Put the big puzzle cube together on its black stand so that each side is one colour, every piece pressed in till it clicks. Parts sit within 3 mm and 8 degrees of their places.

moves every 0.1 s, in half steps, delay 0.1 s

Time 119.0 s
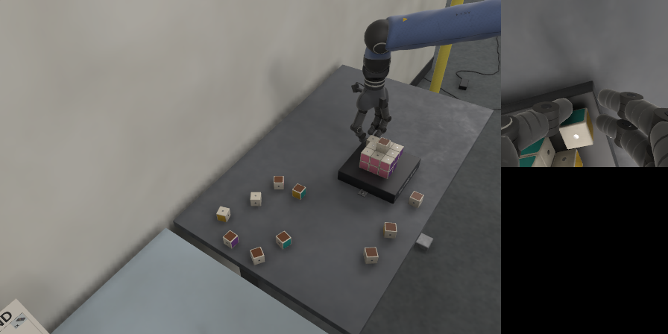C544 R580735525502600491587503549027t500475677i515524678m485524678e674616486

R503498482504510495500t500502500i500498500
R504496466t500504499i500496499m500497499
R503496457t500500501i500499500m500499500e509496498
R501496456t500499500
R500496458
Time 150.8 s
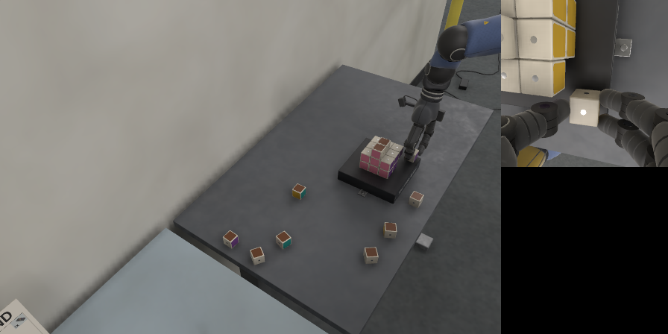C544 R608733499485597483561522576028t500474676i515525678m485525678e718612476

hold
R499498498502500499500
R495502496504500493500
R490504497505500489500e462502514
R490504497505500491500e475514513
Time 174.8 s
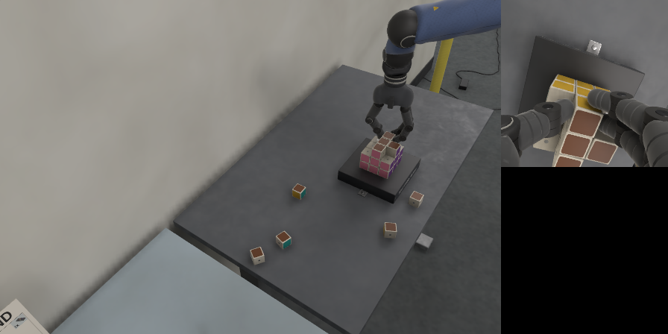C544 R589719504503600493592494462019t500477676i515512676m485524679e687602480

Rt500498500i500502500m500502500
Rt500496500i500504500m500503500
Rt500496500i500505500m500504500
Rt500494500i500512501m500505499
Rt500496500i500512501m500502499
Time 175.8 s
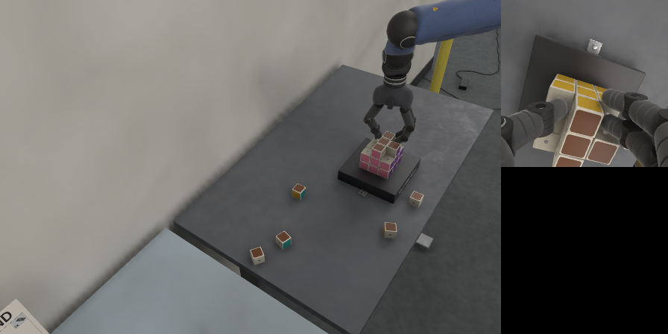C544 R589719504503600493592494462037t500470676i515528678m485530678e687602480

R501478498
R501470496
R501464496
R507466492
R528480477
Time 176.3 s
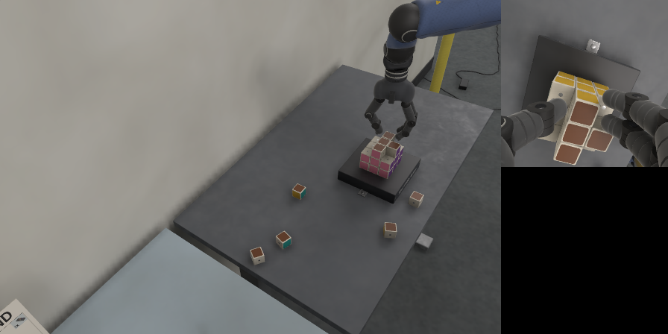C544 R589713504503600493592494462037t500470676i515529678m485530678e687600478

R546492466e548502494
R535498473e535502496
R512504489
R497510497
R497516497
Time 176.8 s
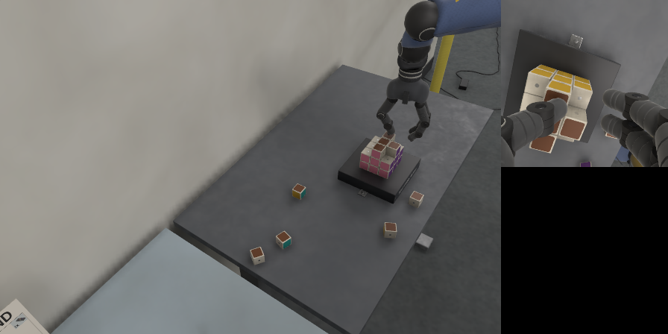C544 R596712499503600494592495462037t500470676i515529678m485530678e696599477

R499516496t500499501
R502520494t500497502
hold
Rt500495503
Rt500494503
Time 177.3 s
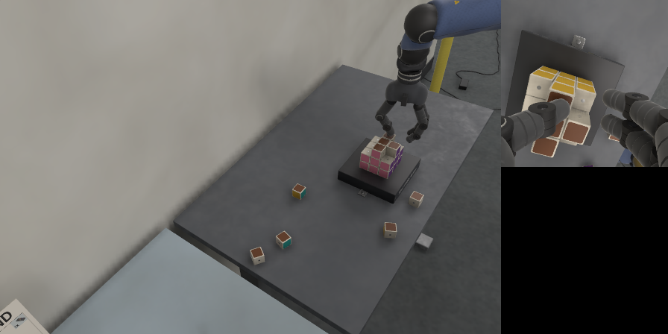C544 R595713499502600495592496462034t500473675i515529678m485530678e696600478

Rt500493503
R502516492t500488503i500504500m500503500
R502508492t500487503
R501496490497496497500t500486504
R495476474496486499500t500486503
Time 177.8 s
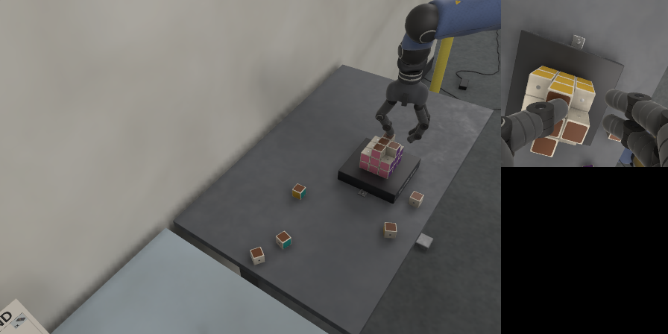C544 R596713499502600495592496462040t500470676i515532678m485532678e696600477

R487460452496472501500t500489502
R479464425493450502500t500501499e488474490
R474484405492430506500t500507499e488480492
R473514396491420510500e487496500
R474536400490416512500t500505499e485510508
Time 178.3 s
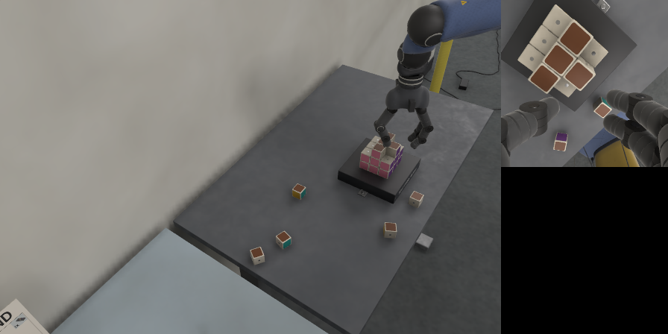C544 R590708481502600491600499506048t500462677i515533678m485533678e695595475

R475550403492416514500e481520513
R474558405491416516500e479524515
R474560405490416518500e475528515
R474562405492416519500e470530518
R474560406494420519500e466528517
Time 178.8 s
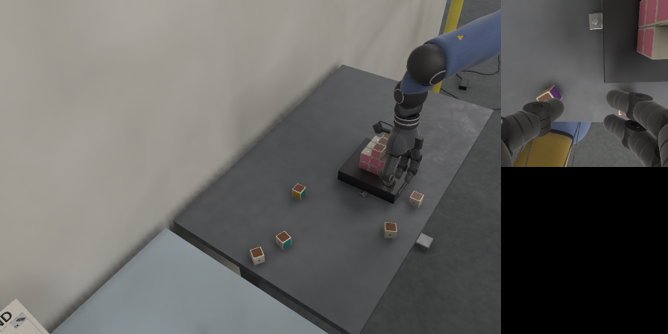C544 R583723455499599484565513575045t500466677i515533678m485533678e688598478

R475554411494426519500e464530516
R481540425495444515500e471526512
R485524445495466511500e481520509
R492510470496486505500
R498502491499496502500
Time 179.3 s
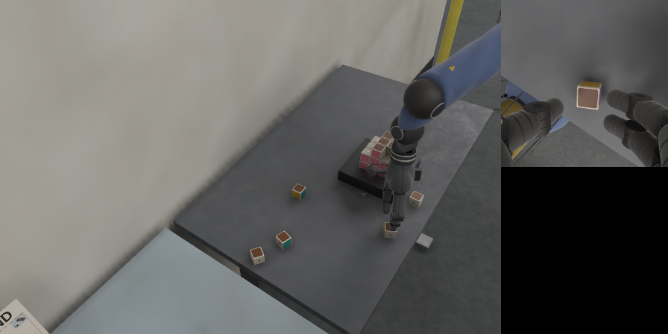C544 R578734436497598479517521596045t500466677i515533678m485533678e677602480

hold
hold
R498512499
R498526499500502500500
R500534500e503544518
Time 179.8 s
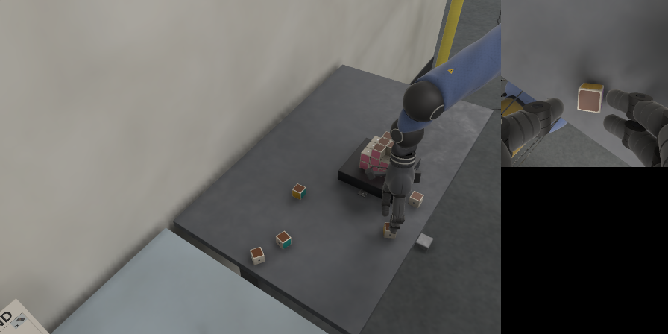C544 R578736436496598479516521596045t500466677i515533678m485533678e676603481

R500534500t500503500i500497500m500497500e508560523
R501526498i500498500m500498500e507550519
R499516498499500502500t500503500i500497500m500497500e502522507
R499506496t500505500i500495500m500495500e502506501
R499500496t500505500e502506501
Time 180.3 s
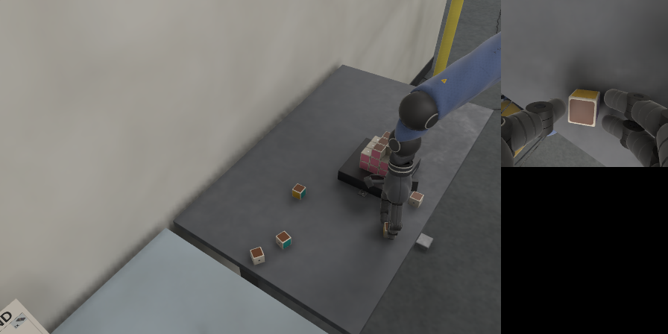C544 R578744436496598478517522596039t500469677i515530678m485530678e676613485

Rt500505500i500495500m500495500e502506501
R501500498t500505500i500495500m500496500
Rt500501500i500495500m500499500
Rt500503499i500499500m500499500
Rt500506498i500497499m500497499
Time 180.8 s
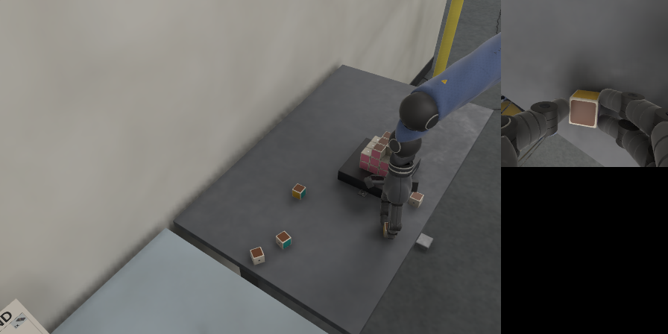C544 R578744436496598478517522596030t500473677i515525678m485526678e676613485

Rt500509497i500496498m500495498
R499496498i500495498
R500486500501502498500i500494498m500494498
R503472505501508498500
R509448517503526497500
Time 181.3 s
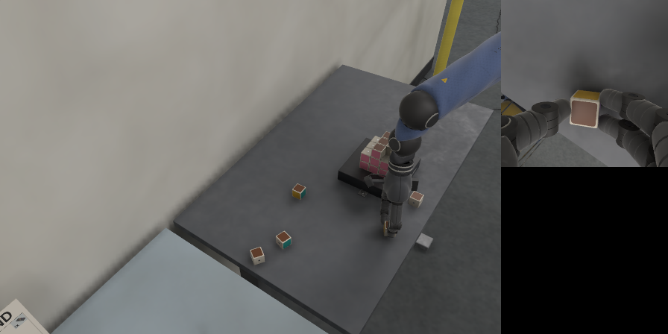C544 R578742437496598479518522596029t500475676i515525678m485526678e676613484

R519430533506544493500
R525424547509562492500
R531430557509572492500e570476483
R532434566508578494500e572480482
R533438571507578496500e570490483
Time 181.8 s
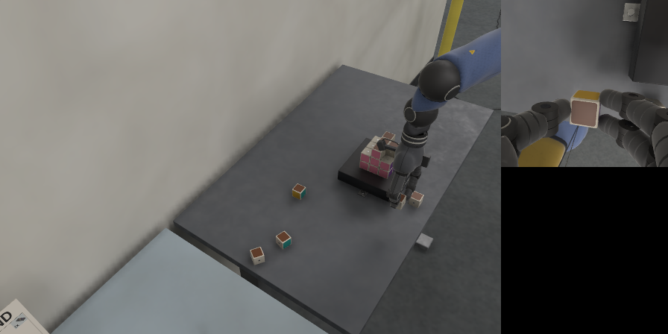C544 R584725449492599487565515575028t500475676i515525678m485526678e691606481

R534442575507578498500e570496483
R535446577506578500500e568498483
R535452579506580500500e560504487
R534458581506580502500e553510489
R531466585505578506500e552514488
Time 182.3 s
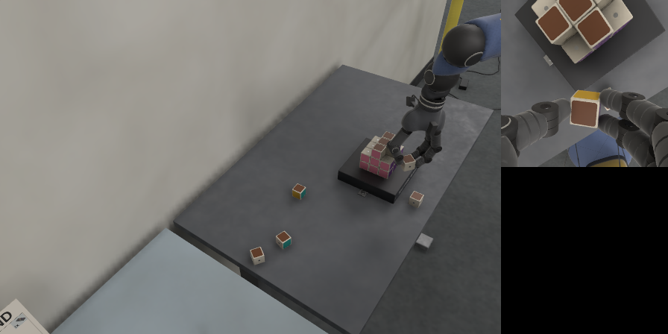C544 R594711471487599500599513511028t500475676i515525678m485526678e710605476

R528474588504578507500e547518491
R516494586505574510500e530524498
R504516576503568509500e513528506
R495528553502550507500e499524510
R489528528503530505500
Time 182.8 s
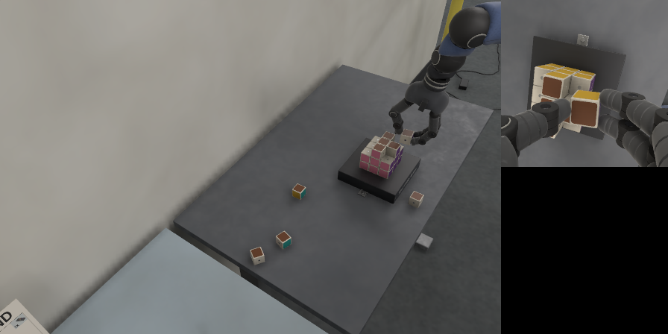C544 R598710495483598512580521444028t500475676i515525678m485526678e719610475

R491516510503514503500
hold
hold
hold
R493502496499500496500
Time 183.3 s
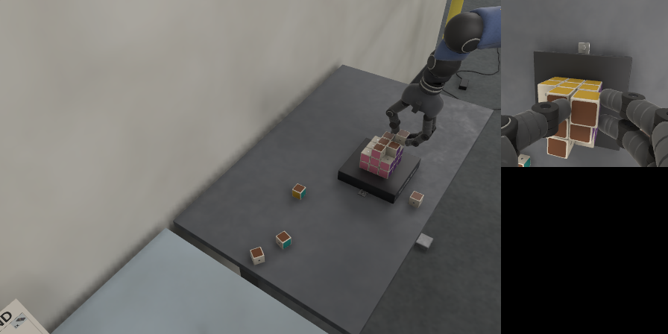C544 R597713497482597514576523440028t500475676i515525678m485526678e719611476

R485504495498500491500
R482506497
R488504498
R496502499
R497498497t500505499i500495499m500495499
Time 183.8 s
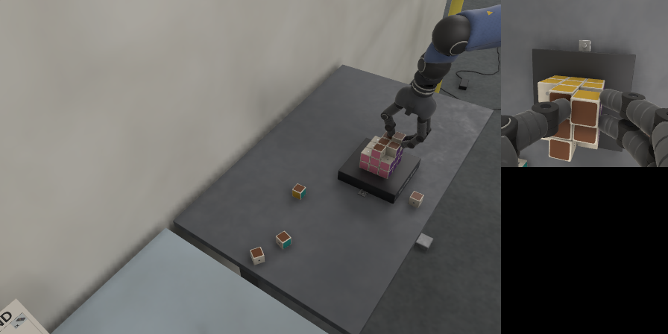C544 R594715497486598514577519439028t500475676i515525678m485526678e712610477

R497498497t500502500i500498500m500498500
R496498499t500499500i500501500m500501500
Rt500497500i500502500m500502500
hold
R499498498500500500500
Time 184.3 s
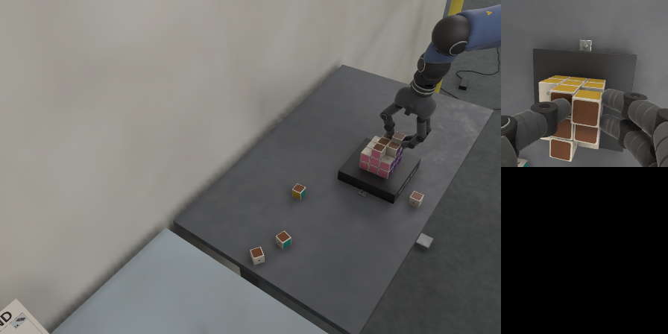C544 R594715497486598514577519440034t500472676i515529678m485528678e712610478

hold
R499498496501500502500
R499500496505500506500i500499499
R502504494509500511500
R502508492515500519500m500500499
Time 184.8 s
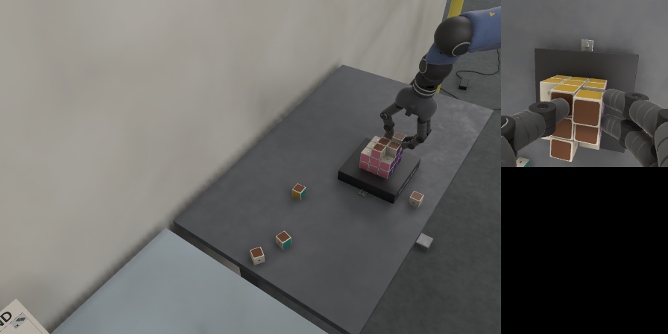C544 R594715497483597516577523440035t500472676i515529678m485529678e713610478

R504510493518500522500
R504510493518500522500e567542487
R502506492514500517500m500499500
R502504492509500511500
R502502494
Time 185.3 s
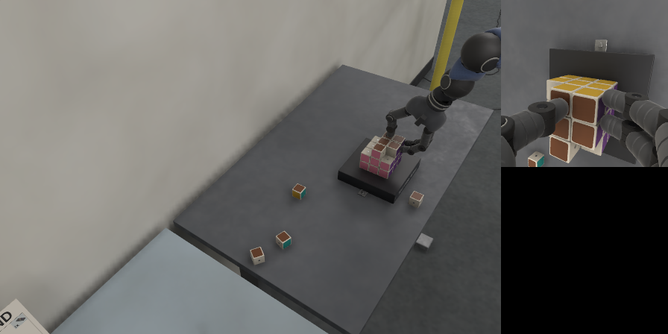C544 R595717496467590529571544445035t500471676i515529678m485529677e727619475

R507498492500500500500t500499499i500502500m500501500
R512490489492500491500
R517482486486500483500
R525484478489500486500t500499500
R535492475m500500501
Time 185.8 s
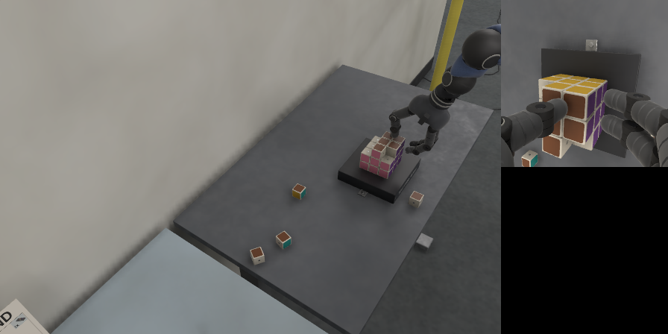C544 R598715493472593524573537443038t500470676i515530678m485530677e728618475

R529500481t500499501
R511504491t500499501m500500501
R497510497e498500501
R492514498
R495518496
